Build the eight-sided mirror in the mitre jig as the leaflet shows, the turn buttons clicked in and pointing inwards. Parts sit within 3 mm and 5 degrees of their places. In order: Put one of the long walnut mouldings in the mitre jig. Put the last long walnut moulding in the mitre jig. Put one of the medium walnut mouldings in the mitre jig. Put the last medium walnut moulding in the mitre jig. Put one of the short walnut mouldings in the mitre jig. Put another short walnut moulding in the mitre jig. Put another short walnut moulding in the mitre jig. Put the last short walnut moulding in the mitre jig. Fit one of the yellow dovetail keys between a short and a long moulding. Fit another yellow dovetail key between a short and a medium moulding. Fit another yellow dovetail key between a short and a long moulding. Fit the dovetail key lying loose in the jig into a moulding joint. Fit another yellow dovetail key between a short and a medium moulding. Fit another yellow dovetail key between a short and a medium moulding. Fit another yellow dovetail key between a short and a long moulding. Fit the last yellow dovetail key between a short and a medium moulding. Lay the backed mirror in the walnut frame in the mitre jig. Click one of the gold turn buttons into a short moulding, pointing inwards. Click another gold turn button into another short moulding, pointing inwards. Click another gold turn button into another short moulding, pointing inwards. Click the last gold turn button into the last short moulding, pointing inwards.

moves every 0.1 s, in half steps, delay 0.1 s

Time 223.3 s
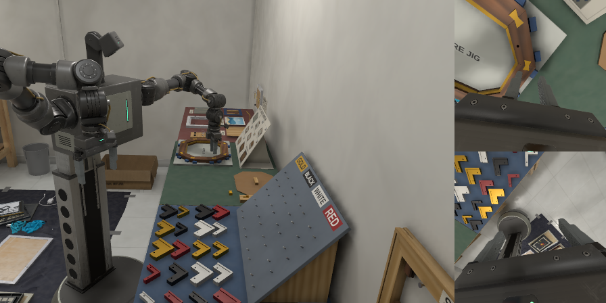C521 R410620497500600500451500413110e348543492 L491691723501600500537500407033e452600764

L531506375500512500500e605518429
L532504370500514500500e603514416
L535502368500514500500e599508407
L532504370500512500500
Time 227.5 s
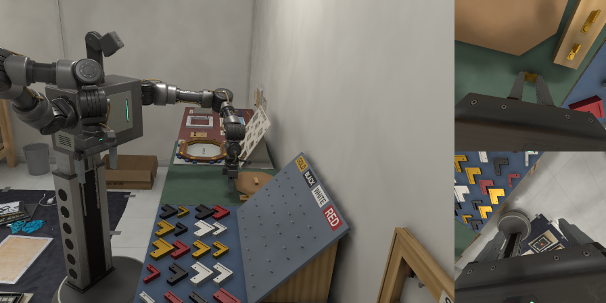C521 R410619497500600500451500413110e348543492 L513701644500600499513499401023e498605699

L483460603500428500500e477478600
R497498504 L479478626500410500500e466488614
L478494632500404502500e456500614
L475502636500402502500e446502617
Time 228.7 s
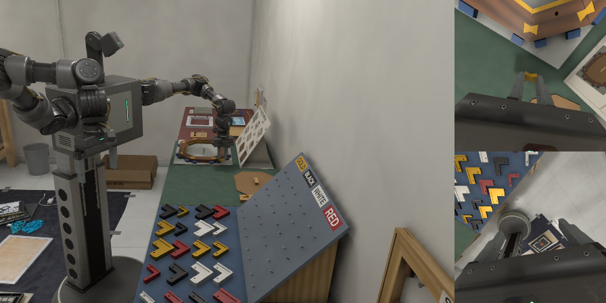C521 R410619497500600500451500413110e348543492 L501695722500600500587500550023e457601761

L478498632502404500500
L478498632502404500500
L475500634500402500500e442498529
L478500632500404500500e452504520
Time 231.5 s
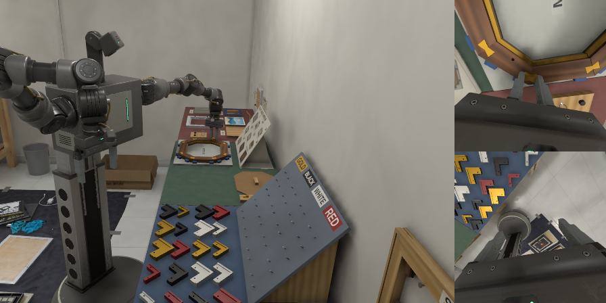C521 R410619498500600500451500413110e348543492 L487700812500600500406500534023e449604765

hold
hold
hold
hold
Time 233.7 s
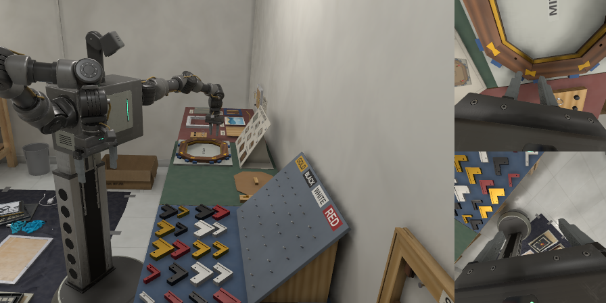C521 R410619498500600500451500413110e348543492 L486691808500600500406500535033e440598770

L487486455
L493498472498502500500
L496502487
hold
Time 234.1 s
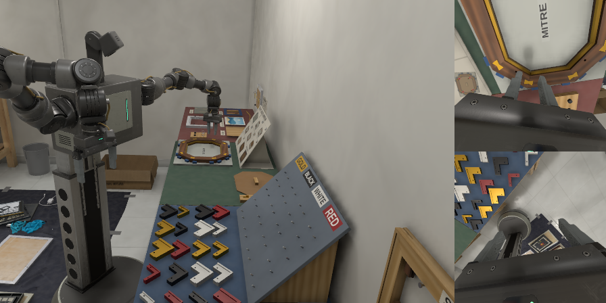C521 R410619497500600500451500413110e348543492 L484688800500600500407500537033e433597772

hold
hold
hold
hold
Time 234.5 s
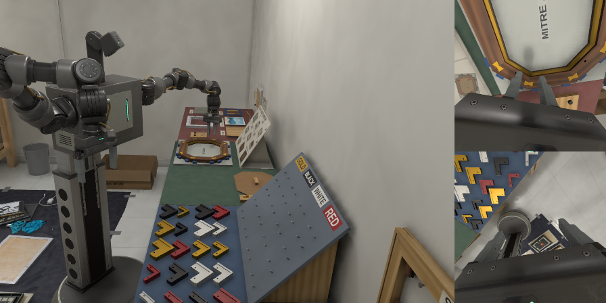C521 R410619498500600500451500413110e348543492 L484688800500600500407500537033e433597772

hold
L498500498
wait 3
B500500494
B500500479
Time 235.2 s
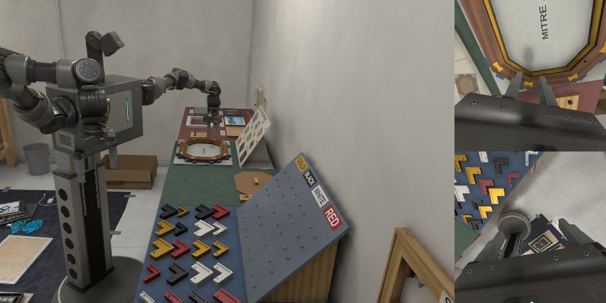C521 R410619498500600500451500413110e347543492 L484688800500600500407500537033e434597772

L501498496 B500500460
R495502495 B500500446
L499496492 B500500441
B500500446
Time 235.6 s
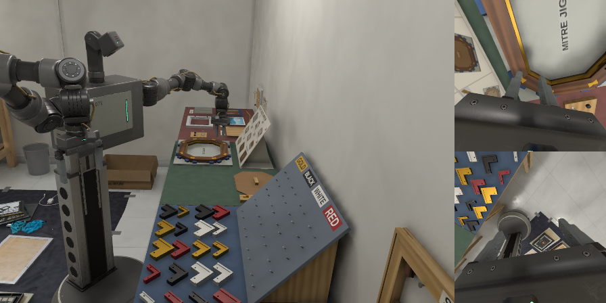C521 R393619492500600500441500419110e327543494 L504689783500600499412500548033e453597760

B500500459
B500500478
R501498506 L497504508
R503496509 L496504511
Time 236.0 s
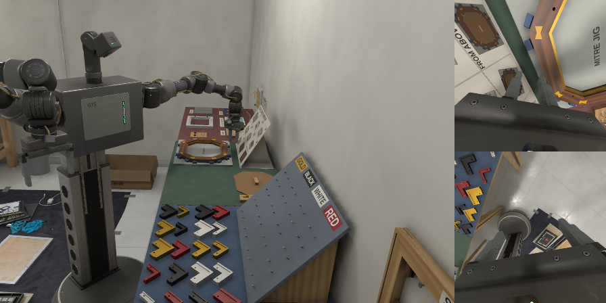C521 R378620488500600500433500426110e316543497 L518688767500600500417500556033e463597752

hold
hold
L497496495
hold
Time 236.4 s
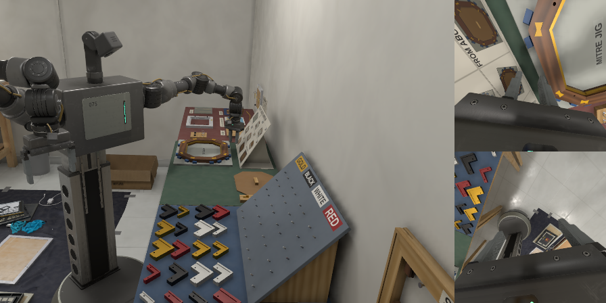C521 R379619490500600500433500425110e317543497 L518689769500600499417500556033e462597752

hold
hold
hold
hold
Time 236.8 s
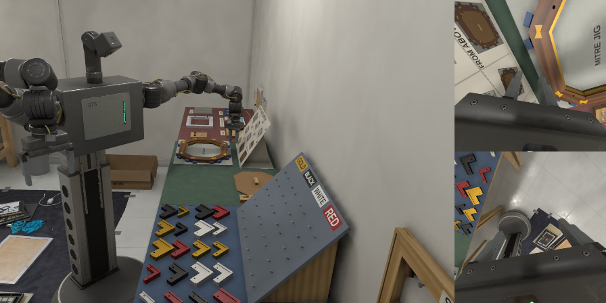C521 R379620489500600500433500426110e317543497 L518688768500600500417500556033e462597752

R497498504 L497502495500506500500
L495502483500514500500
R496500501 L491502456500530500500
L488502429500546500500
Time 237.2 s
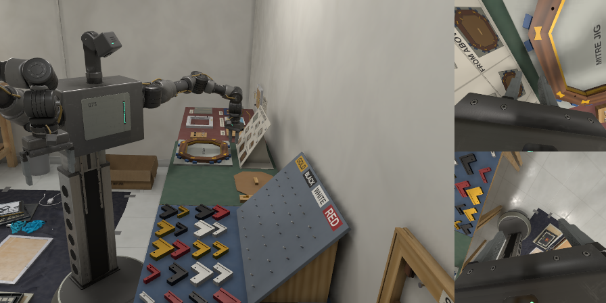C521 R379619489500600500433500425110e317543497 L517689766500600500421500562033e461597753

L485502398500566500500
L484502378500580500500
L488506368500586500500
L496508367498590500500
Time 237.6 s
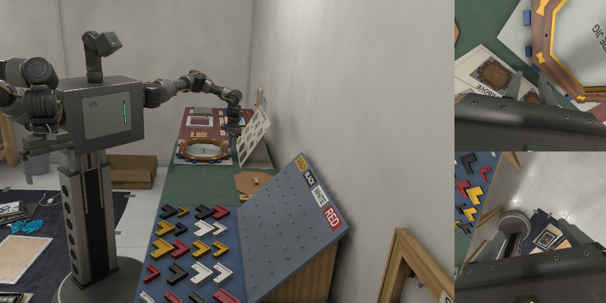C521 R378619489500600500433500426110e317543497 L515690744500600500461500592033e461595753

L510508372498592500500
L523508376498592500500
L538508381500592502500
L550508385500592502500
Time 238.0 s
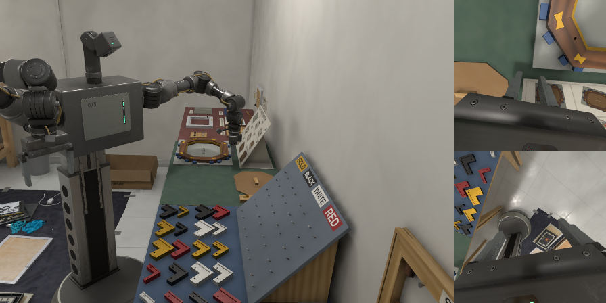C521 R379620489500600500433500426110e317543497 L518691717500600500527500596033e473598744

L562506387500592500500
L567502392500588500500
L573502393500588500500e579518402
L572504399500584498500e570514398
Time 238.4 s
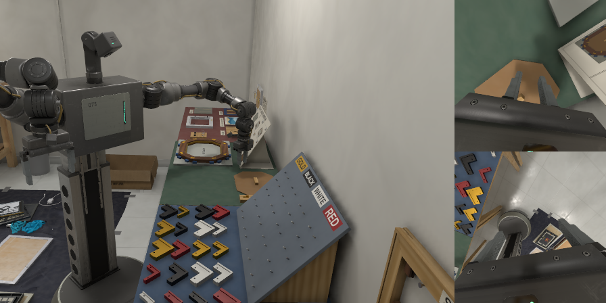C521 R379619489500600500433500425110e317543497 L532693693499600500581501559033e490603726

L566508412498574498500
L549518429500562500500
L532522455500540498500
L516522478500520498500
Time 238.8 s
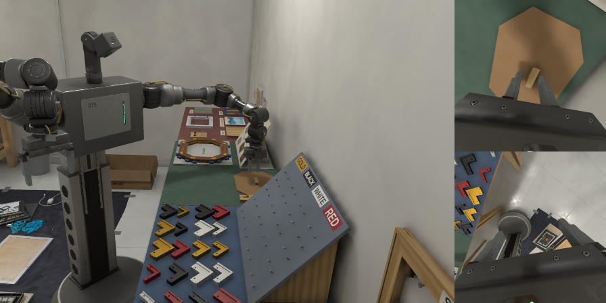C521 R379619489500600500433500426110e317543497 L545695676499600500599501513033e500606709

L503514494
hold
L498500502
hold
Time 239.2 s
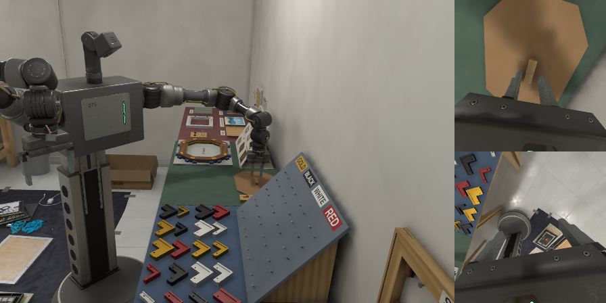C521 R379619489500600500433500425110e317543497 L546698674500600501600500508033e501607707

hold
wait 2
L497500504
hold
hold
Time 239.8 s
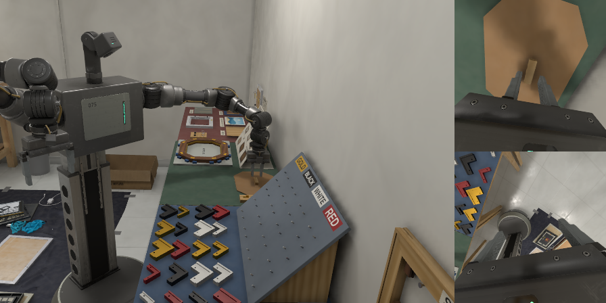C521 R379619489500600500433500426110e317543497 L547698675500600501600500508033e501607708

L498498502
hold
L498504500
L498512500500502500500
L498524500
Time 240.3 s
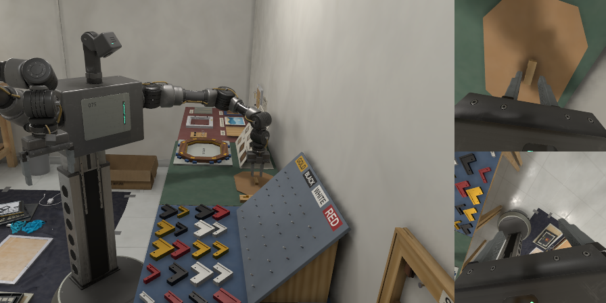C521 R379619489500600500433500426110e317543497 L547699675500600501600500508033e501607707

L498534500
L496536499
L496528499
L498514500
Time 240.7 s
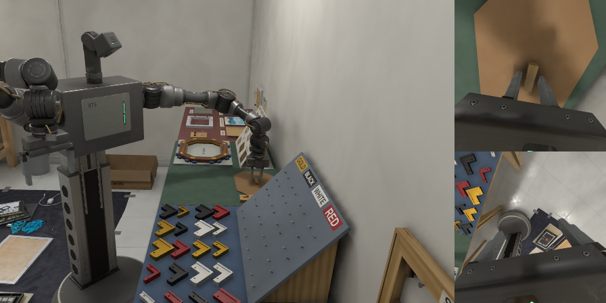C521 R379619489500600500433500426110e317543497 L546706674500600501600500507033e501611706

L498504502
hold
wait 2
L498498500500500500467
hold
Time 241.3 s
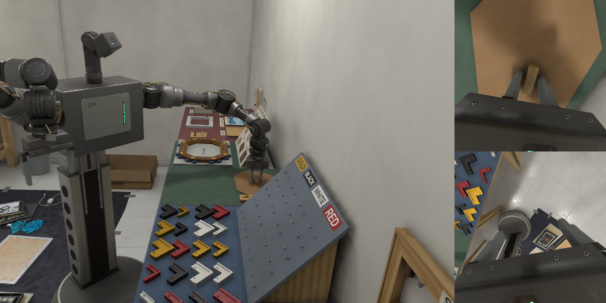C521 R379619489500600500433500426110e317543497 L546707675500600501600500507033e501611706

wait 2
L498500500
hold
L498496500
L498488500
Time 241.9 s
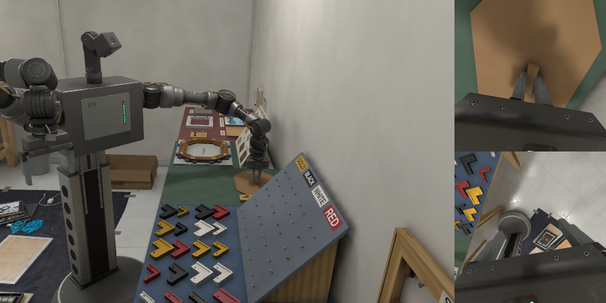C521 R379619489500600500433500426110e317543497 L546707675500600501600500507017e501611706

L498474500
L498456500
L482444501
L454438498
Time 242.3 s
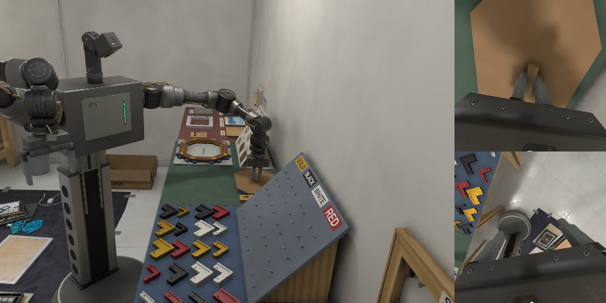C521 R379619489500600500433500426110e317543497 L546701675500600501600500507017e500608708

L419448498
L386468501
L371486521
L372494549
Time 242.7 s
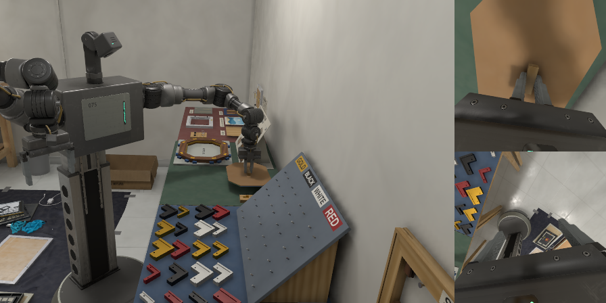C521 R379619489500600500433500426110e317543497 L528693675500600501600500507017e493604723

L392496577498502502500
L408498602
L423498617
L436498625e404472585
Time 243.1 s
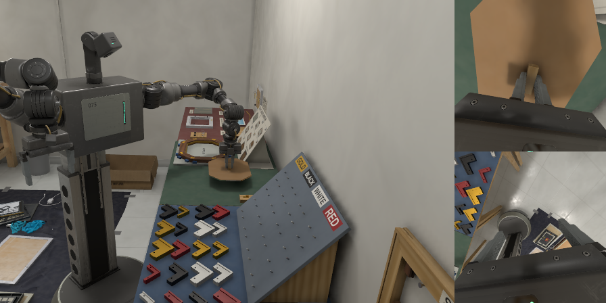C521 R379619489500600500433500426110e317543497 L507693692500600500600500506017e476599742

L444496626e400476574
L444496626e398476564
L446496627e397472556
L446496627502502500500e403472544
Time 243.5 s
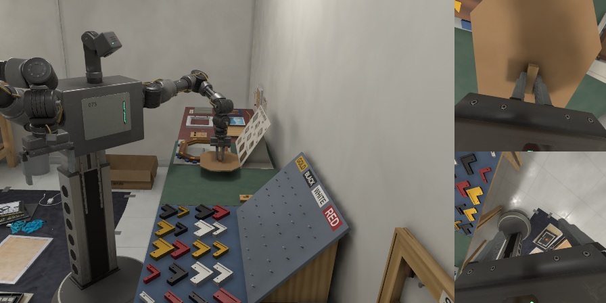C521 R379619489500600500433500426110e317543497 L496693718500600500600500506017e454593756

L446494627e407474535
L446496627
L446496625
L447494623
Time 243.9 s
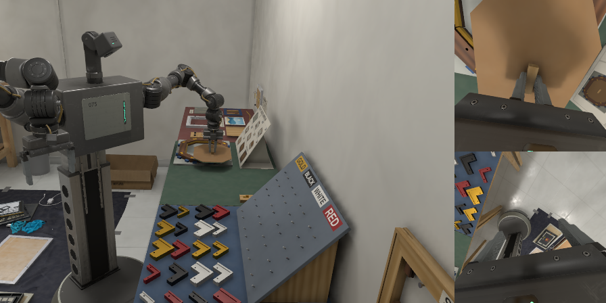C521 R379619490500600500433500425110e317543497 L485694745499600500600501505017e435588762

L448496613502500498500e441488510
L455498600e458500507
L467506574
L480514547
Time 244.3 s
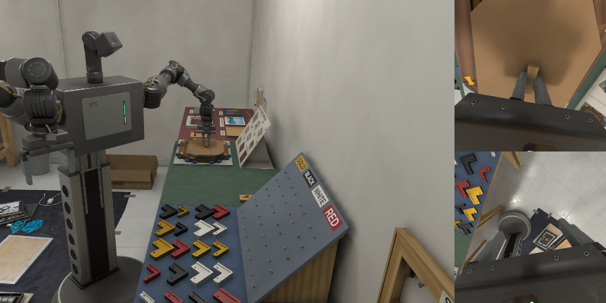C521 R378619489500600500433500426110e317543497 L475694768500600500600500505017e425586764

L490514521
hold
hold
L499494496500502500500
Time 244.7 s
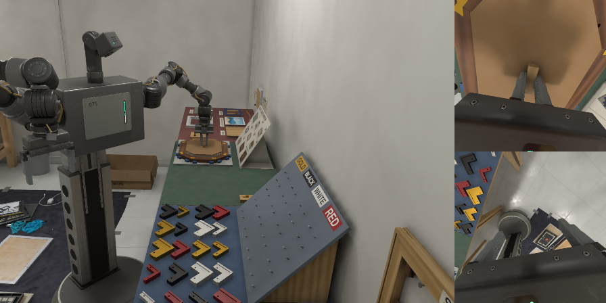C521 R379619490500600500433500426110e317543497 L473697773500600500600500505017e425588764

hold
hold
L498498500
L498500498
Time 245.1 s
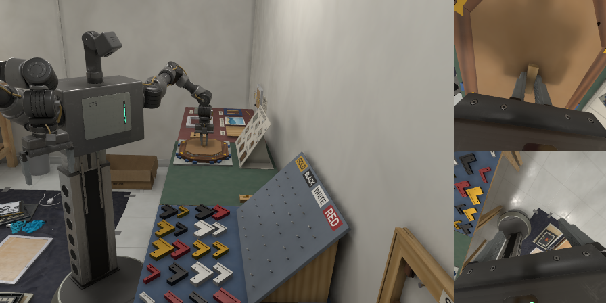C521 R379619489500600500433500426110e317543497 L473697773500600500600500504017e425588764

L496500497
L496500497500502500500
L498502498
L498502498
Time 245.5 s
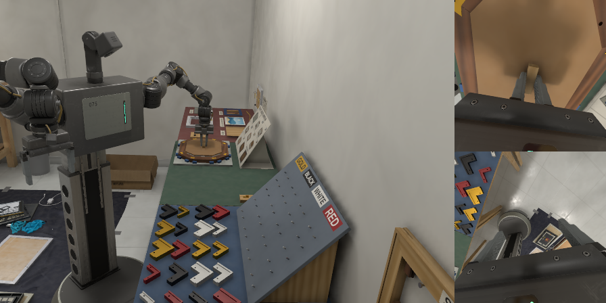C521 R379619489500600500433500426110e317543497 L473698773499600500600501503017e426588764

L498502498
L496504497498500500500
L496506497
L496506497
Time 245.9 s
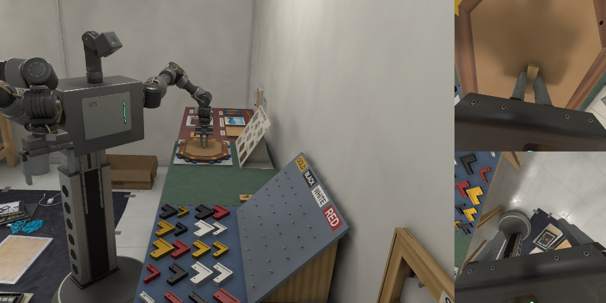C521 R379619489500600500433500426110e317543497 L473699773500600502600500503017e426589764

L498496500500500500500
L498496498498500500500
hold
hold
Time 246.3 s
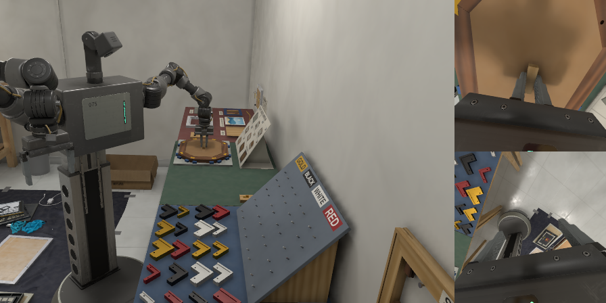C521 R379619489500600500433500425110e317543497 L473699773500600502600500503017e426589764

hold
hold
L498498500498500500500
L496498497
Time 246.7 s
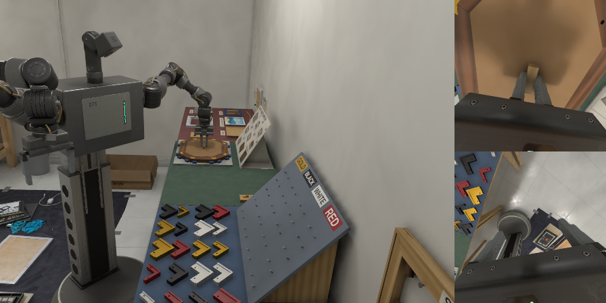C521 R379619489500600500433500426110e317543497 L473699773500600501600500503017e426589764

L496502497496498501500
L496504497
L496506497
L498496498500500502500
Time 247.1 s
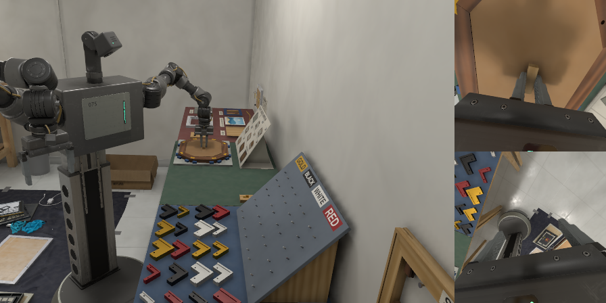C521 R378619489500600500433500426110e317543497 L473699772501600501600499504017e426589764

hold
hold
hold
hold
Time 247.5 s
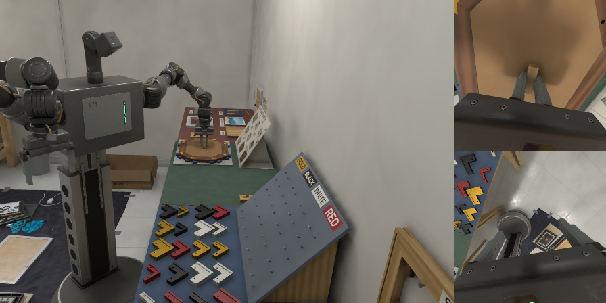C521 R379619490500600500433500425110e317543497 L473699772500600501600500504017e426589764

hold
L496492497
L496488497498500500500
hold
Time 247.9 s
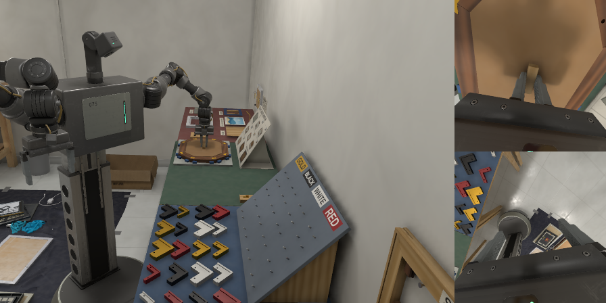C521 R379619489500600500433500426110e317543497 L473698772500600500600500504017e426588764

hold
hold
hold
hold
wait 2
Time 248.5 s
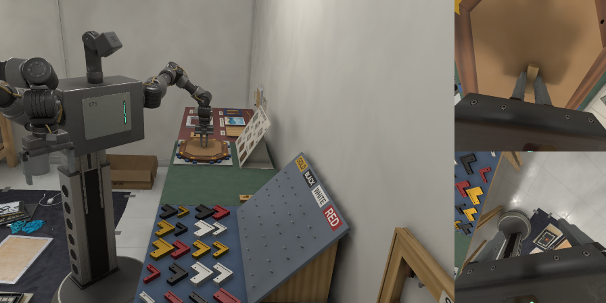C521 R379619489500600500433500426110e317543497 L473698772500600500600500504017e426588764

L497494495
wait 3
L498496498
hold
L498498498500498500500
L498500498
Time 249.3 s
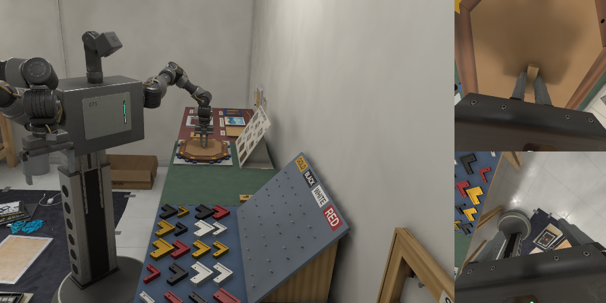C521 R379619489500600500433500426110e317543497 L473698772500600500600500504017e426588764

L496502499
L496502499
L496502497
L498502498
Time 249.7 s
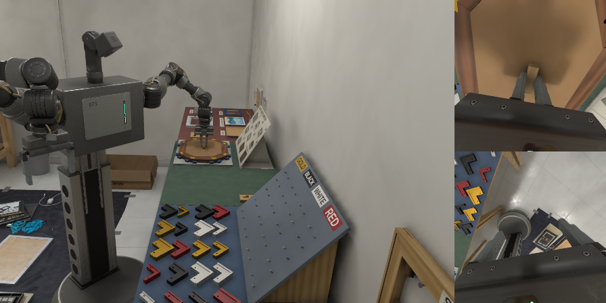C521 R379619489500600500433500426110e317543497 L473700772500600500600500505017e426589764

hold
hold
L498502498502500498515
hold
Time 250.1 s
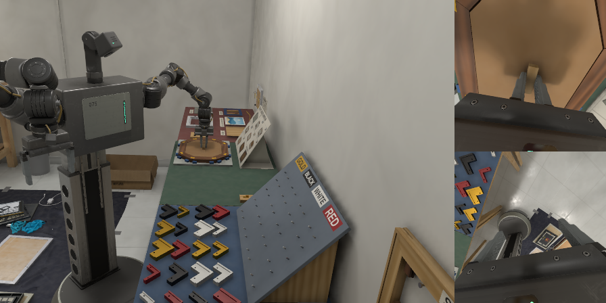C521 R379619489500600500433500426110e317543497 L473700772500600499600501505017e426589764

hold
hold
L498498500
L498492500
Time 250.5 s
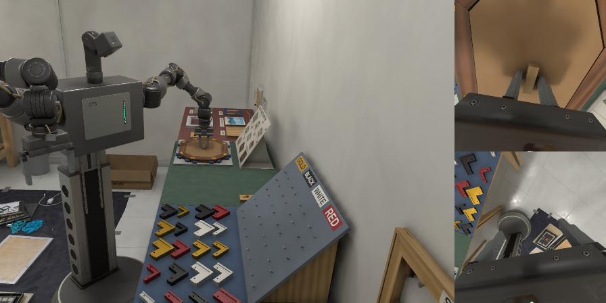C521 R379619489500600500433500426110e317543497 L473700772500600500600500505032e426590764

L498482498
L502472490500504500500
L506466475500508500500
L521472439500518500500
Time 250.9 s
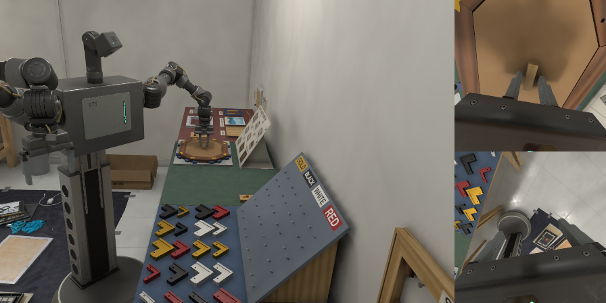C521 R379619489500600500433500426110e317543497 L474695770500600500600500502032e426586764

L534482404500530500500
L542492383500536500500e554506491
L545496376500538500500e567514487
L546498372500540500500e580518481
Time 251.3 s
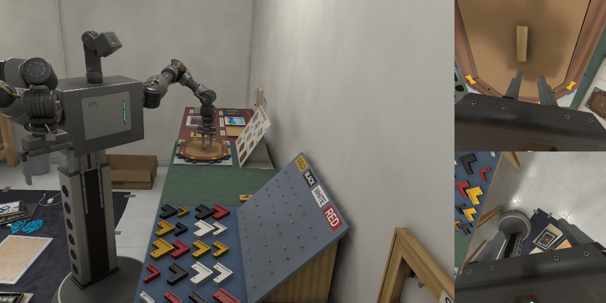C521 R379619489500600500433500426110e317543497 L481693751500600500598500482032e435585762

L546500374500540500500e589522475
L546500374500540500500e594524469
L546500374500540500500e595530463
L546500374498538500500
